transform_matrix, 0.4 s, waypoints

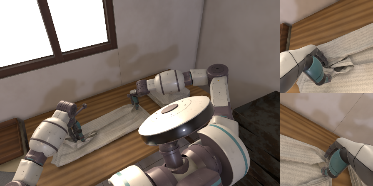R 815 -211 47, 1 0 -100, 98 -19 1, 40, tips 21 28 153, 30 89 155, 6 88 155. L 724 235 41, -45 -15 -88, -83 -28 47, 40, tips 21 -28 153, 30 -88 154, 6 -88 154. Base. Camera -186 318 962, 71 -40 -58, -52 -86 -3
right matrix: 0.186 0.982 0.006 0.815 0.982 -0.186 0.002 -0.211 0.003 0.005 -1.000 0.047; gripper: 0.040; thumb: 0.021 0.028 0.153; index: 0.030 0.089 0.155; middle: 0.006 0.088 0.155
left matrix: 0.320 -0.834 -0.449 0.724 -0.947 -0.283 -0.151 0.235 -0.001 0.473 -0.881 0.041; gripper: 0.040; thumb: 0.021 -0.028 0.153; index: 0.030 -0.088 0.154; middle: 0.006 -0.088 0.154
base: 0.000 0.000 0.000

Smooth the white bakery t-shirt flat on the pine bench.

right matrix: 0.209 0.978 0.006 0.815 0.978 -0.209 0.002 -0.209 0.003 0.005 -1.000 0.039; thumb: 0.021 0.027 0.153; index: 0.030 0.088 0.155
left matrix: 0.321 -0.833 -0.450 0.714 -0.947 -0.283 -0.151 0.232 -0.001 0.475 -0.880 0.041; middle: 0.006 -0.089 0.154
